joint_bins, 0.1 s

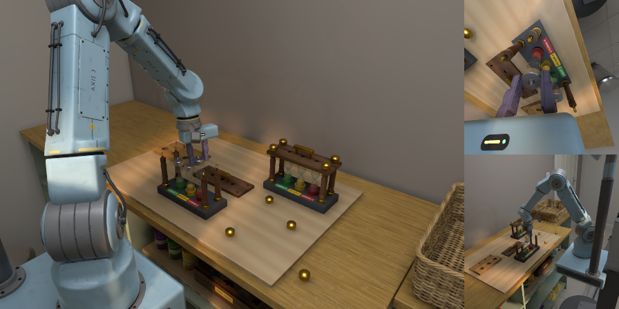R joints -51 26 -36 121 -4 52 -75, 433 123 171, -6 -16 -98, -94 34 0, 31. Torso joints 571. Base. Camera -135 -514 614, 67 59 -45, 65 -76 -1

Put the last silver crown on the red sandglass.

130 130 129 130 131 124 128 2 128 128 128 128
